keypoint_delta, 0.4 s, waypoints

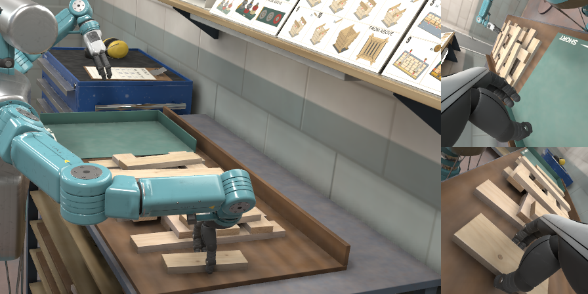R 30 669 1301, 0 100 0, -30 0 96, 56, tips 15 10 124, 21 81 125, 4 82 126. L -335 482 2163, 31 94 14, -42 0 91, 40, tips 15 -19 124, 21 -74 125, 4 -75 125. Base. Camera 696, 3 31 95, 100 -10 0

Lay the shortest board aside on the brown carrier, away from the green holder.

R500501500505499483495499516t500493500i500509500m500512500 L500500500498500504502500496t500500500i500500500m500500500 B500500500
